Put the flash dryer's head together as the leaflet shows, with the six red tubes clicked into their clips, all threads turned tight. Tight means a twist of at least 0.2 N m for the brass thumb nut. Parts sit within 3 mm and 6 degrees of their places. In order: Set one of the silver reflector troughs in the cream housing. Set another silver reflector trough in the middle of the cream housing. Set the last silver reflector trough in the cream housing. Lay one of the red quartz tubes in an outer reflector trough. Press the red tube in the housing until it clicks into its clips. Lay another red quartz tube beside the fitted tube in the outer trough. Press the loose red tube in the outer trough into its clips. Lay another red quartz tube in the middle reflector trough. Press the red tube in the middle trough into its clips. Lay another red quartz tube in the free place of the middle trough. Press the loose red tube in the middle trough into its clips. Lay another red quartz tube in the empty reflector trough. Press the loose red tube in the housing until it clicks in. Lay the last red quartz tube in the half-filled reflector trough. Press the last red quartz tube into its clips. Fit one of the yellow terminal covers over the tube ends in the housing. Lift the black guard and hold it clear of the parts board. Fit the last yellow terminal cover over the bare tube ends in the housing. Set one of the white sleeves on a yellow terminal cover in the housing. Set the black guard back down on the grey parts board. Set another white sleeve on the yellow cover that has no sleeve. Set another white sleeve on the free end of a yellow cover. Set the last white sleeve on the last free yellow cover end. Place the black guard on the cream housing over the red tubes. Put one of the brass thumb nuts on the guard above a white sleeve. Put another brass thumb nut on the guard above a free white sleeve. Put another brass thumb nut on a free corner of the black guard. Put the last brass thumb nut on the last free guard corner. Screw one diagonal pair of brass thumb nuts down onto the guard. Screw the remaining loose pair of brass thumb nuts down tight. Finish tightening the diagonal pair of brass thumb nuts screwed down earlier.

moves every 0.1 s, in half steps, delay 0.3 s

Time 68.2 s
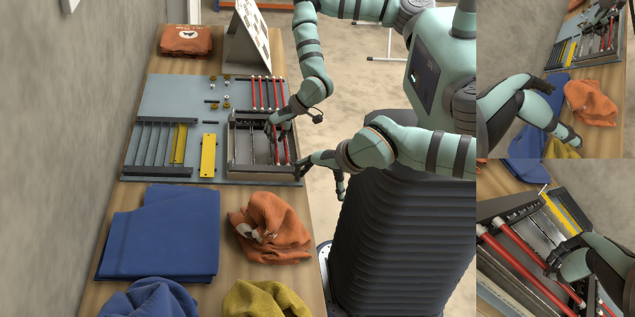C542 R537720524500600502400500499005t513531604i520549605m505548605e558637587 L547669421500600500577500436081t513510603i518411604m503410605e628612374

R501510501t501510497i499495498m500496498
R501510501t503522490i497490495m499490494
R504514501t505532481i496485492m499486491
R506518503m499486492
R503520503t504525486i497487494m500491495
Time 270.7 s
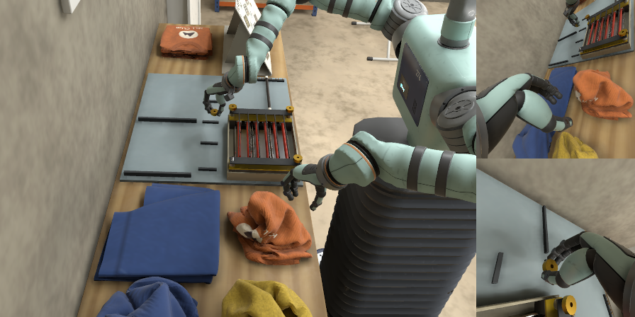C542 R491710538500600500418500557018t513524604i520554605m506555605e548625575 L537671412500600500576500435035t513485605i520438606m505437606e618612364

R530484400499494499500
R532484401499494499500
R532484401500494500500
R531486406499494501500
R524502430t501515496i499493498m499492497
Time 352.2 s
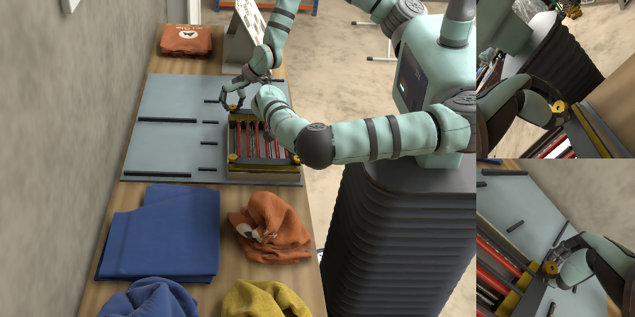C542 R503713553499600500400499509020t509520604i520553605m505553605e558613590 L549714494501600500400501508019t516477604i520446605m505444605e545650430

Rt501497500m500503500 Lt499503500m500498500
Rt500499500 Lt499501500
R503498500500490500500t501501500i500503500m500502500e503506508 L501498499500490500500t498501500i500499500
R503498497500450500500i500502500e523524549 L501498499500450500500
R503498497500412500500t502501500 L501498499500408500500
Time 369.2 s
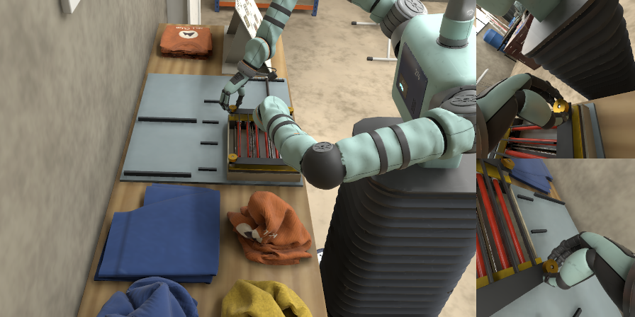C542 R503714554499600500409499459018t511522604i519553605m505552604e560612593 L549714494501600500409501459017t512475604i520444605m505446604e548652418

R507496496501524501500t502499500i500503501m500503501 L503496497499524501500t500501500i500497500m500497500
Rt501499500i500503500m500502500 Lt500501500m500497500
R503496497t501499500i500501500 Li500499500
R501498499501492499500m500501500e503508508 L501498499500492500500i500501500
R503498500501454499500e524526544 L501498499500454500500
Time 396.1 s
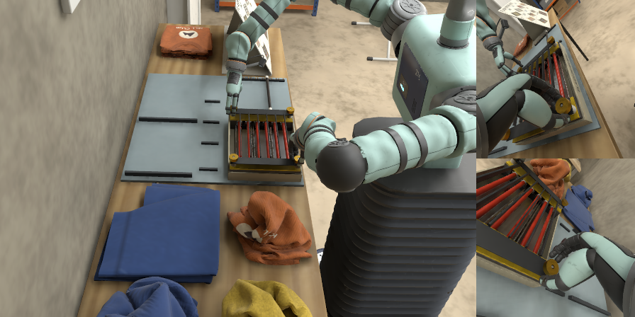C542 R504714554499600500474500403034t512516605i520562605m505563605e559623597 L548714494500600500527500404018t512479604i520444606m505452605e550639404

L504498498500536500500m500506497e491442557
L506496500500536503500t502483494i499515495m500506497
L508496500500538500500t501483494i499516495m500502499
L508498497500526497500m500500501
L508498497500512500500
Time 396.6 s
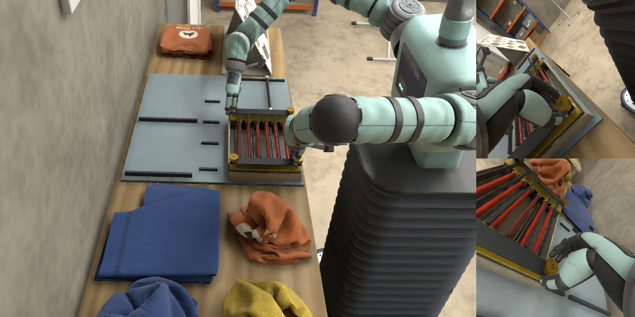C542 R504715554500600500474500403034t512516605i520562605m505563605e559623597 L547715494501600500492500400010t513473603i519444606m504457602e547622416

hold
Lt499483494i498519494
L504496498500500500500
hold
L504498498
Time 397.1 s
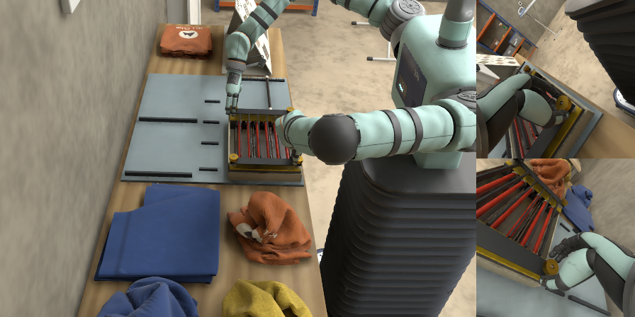C542 R504715554500600500474500403034t512516605i520562605m505563605e560623597 L547715494500600500474500403010t514473604i520443606m505459602e548631412

hold
Ri500501500 Lt499483494i498517495m500499501
Rt500498500i500502500m500501500 Lt499492497i499508498m500499500
Lt500501500i500499500m500499500
hold
Lt500501500i500499500m500498500
Lt500502500i500498500m500497501
Lt500503500i500497500m500495501
Lt499509500i499492499m500481502
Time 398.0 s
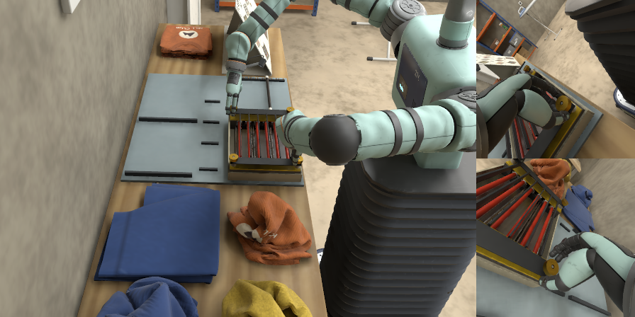C542 R504715554500600500474500403037t512514605i520564605m505564605e559623597 L547715494500600500474500403013t514475604i520441606m504458602e548631412

Lt499509500i500494499m501477502
Li500498500m501476501
Li500501500m501492501
Lt500501501m500500501
Lm500504501
R501488499 L504488498m500503500
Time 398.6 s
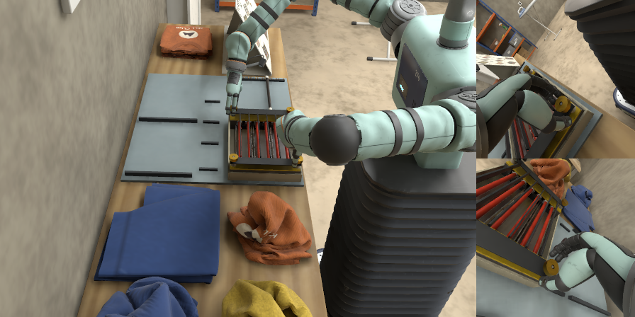C542 R504714554499600500474500403037t512514605i520564605m505564605e559623597 L548715494500600500474500403037t513484604i520434606m505435605e548631412

R501474499 L506476497
R503466497 L506468497
R504468498 L504468498
R503476500 L504478498
L503490500499500499500
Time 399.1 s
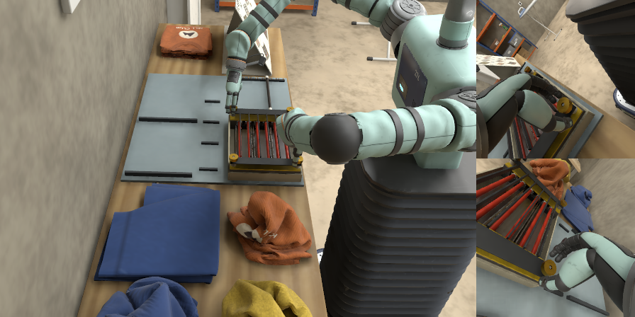C542 R504712554499600500474500403037t512514605i520564605m505564605e560621597 L548712494500600500474500403037t513485605i520435606m505436605e548629411

hold
hold
hold
R503496497
R507492501500504500500 L504492498t500497500i500504500m500503500
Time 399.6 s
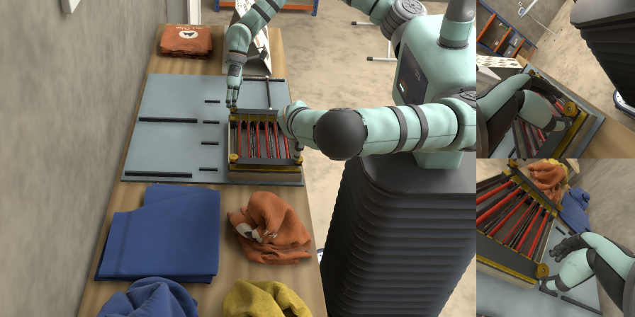C542 R504708554500600500474500403037t512514605i520564605m505564605e561618597 L548708494501600500474500403037t513485605i520435606m505436605e548627410

R522474512500512500500 L504476498500496500500t500496499i500503499m500502499
R540454524500518500500 L503464500500490500500t501488498i500506499m500505499
R554440533500524500500e565456547 L503474500501480501500t500497500i500502500m500501500e506456508
R559434539500530500500e580464555 L504492498501472501500t500492499i500505500m500504500
R562432542500532500500e590464551 L510504498499470499500t499505501i500499501m500500501e502460527
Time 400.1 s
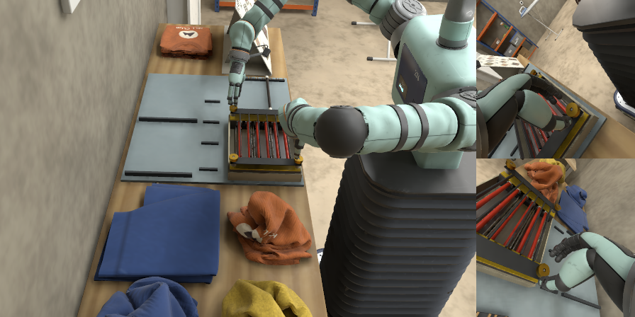C542 R507705555500600500468500405037t512514605i520564605m505564605e563616599 L548705494501600500476500403031t513482604i520439605m505438605e549625410

R561432540501530499500e595470545 L508508500499468499500i500498500e502534477
R559432539500530497500e601484545 L504508498500466500500e500572453
R559430536500530497500e611508548 L498508496501464501500m500499500
R562432536500530497500e619540551 L501510496501466501500
R559438539501530499500 L503508500501468501500
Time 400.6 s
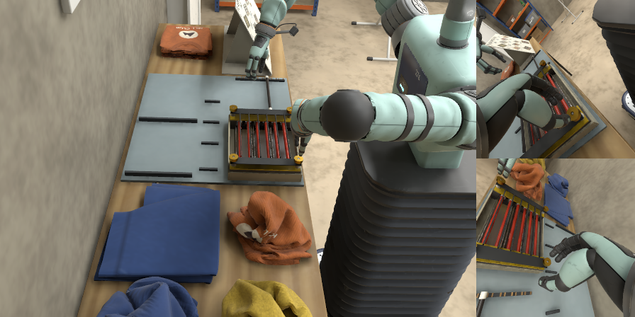C542 R523688567499600500444500417037t512514605i520564605m505564605e586605613 L549705494501600499503499400028t513481605i520440605m505440605e550618411

R546450532501524499500 L504506501500474500500
R532464524501516499500e554540512 L503504500500482500500
R516480512501510499500
hold
hold
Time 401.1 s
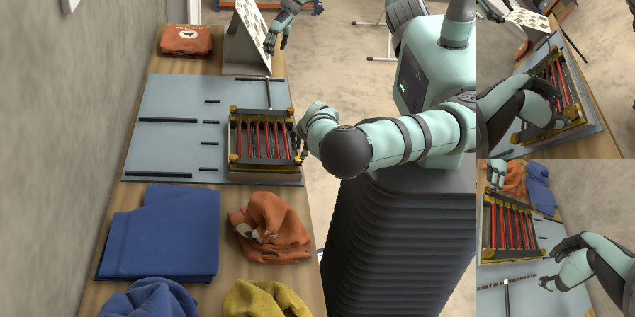C542 R537672576499600499425499434037t512514605i520564605m505564605e616617625 L549707494500600500530500405030t512482605i520439605m505439605e550632404

hold
hold
hold
hold
L501496499
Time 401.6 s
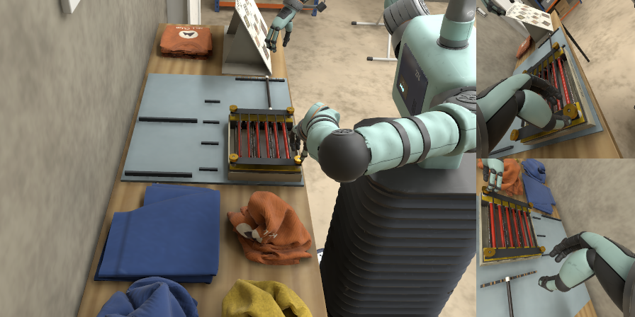C542 R538671577500600500423500436037t512514605i520564605m505564605e619619625 L549708494501600500532500405030t512482605i520439605m505439605e550634404

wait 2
L504498498
L504506498499500501500
L506516497
L504518496500498500500
L503516497
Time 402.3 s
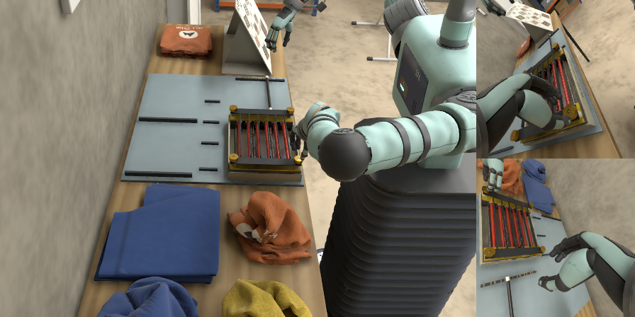C542 R538671577500600500423500436037t512514605i520564605m505564605e619619625 L549708494500600500532500405030t512482605i520439605m505439605e550634404

L501512499
L501510499t500499500i500502500m500501500
L503508500
L504504498t500496500i500502500m500503500
L503500497t500494500i500505500m500505500
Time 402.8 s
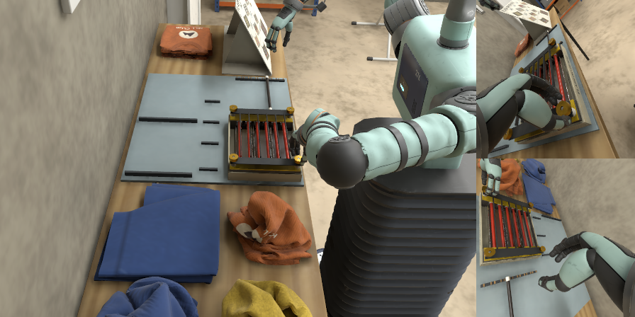C542 R538671577500600500423500436037t512514605i520564605m505564605e619619625 L550713494500600500533500406030t512482605i520439605m505439605e550638404

L500498497500502500500t500494500m500505500
L501498499t500495500i500505500m500505500
Lt500497499i500501499m500501499
Lt501491497i499504499m500503498
L503498497500506500500t502485495i499506498m500506497
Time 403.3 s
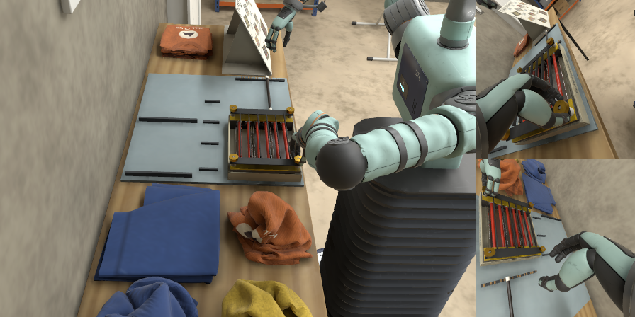C542 R538671577500600500423500436037t512514605i520564605m505564605e619619626 L550714494500600500532500405021t513477605i520444605m505444606e550640405

L503498497500526500500t502484495i499508498m500508497
L504498498500546500500
L508498500501558499500t500485495e484398570
L501498499500552500500e488388592
L496496499500540503500t499488496i499504499e494464541
L500496500500534503500t498486495i499506498
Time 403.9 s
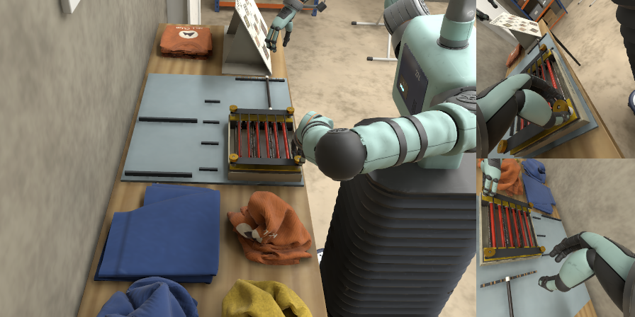C542 R538671577500600500423500436037t512514605i520564605m505564605e619619626 L550714494500600499514499401018t514475604i520445605m505444605e549633407

L501496499500534500500t495486496
L500496497500534500500t494485495
R501496499 L501496499500534500500m500506498
L503496500500534500500t491487496i499508498
L504496498500552500500
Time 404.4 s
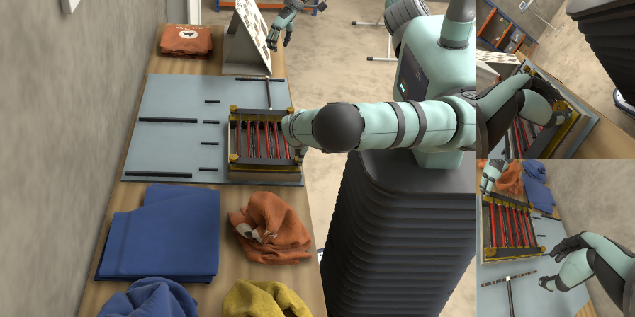C542 R538671577500600500423500436037t512514605i520564605m505564605e619619626 L550714494500600499475499403016t518474604i520445605m505446605e547628413

L503496497500582500500t488487495
L501498499500604500500
L499496501501612499500e485524581
L497496503500612500500t494496499i500501500m500504499
L496496507500612500500t499503501i500498501m499500500
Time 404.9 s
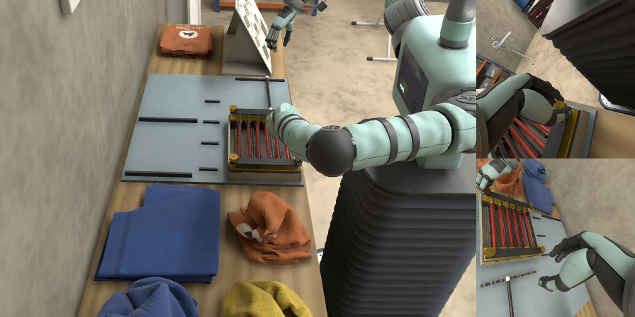C542 R538671577500600500423500436037t512514605i520564605m505564605e620619626 L550714493500600499434499425013t520472604i520447604m505445605e547640414

L499496507499562501500t499504501i500496501m500499500
L500496506499474501500t498506501i500497500m500498500e501496484
L503496500499414501500t496506501i500497500m500497500
L503498497499392501500t495505501i500497500m500497500
L500498497500390503500t495504501e514484417
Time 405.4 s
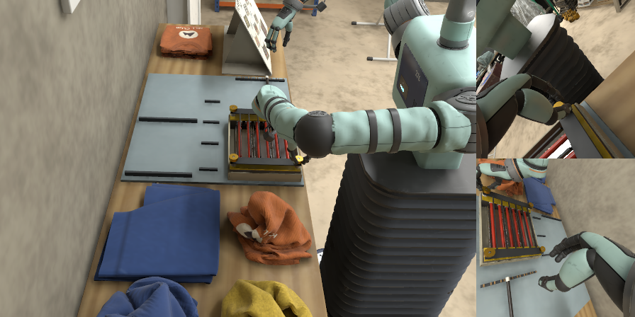C542 R538671577500600500423500436037t512514605i520564605m505564605e619619625 L550714494500600500400500501012t525470603i520446605m505444605e544644430

L500498497501390501500i500499500
L501498499501404501500t499502500e513458454
L504496498501430501500t499501500
L504496498501448499500
L501498499501452499500
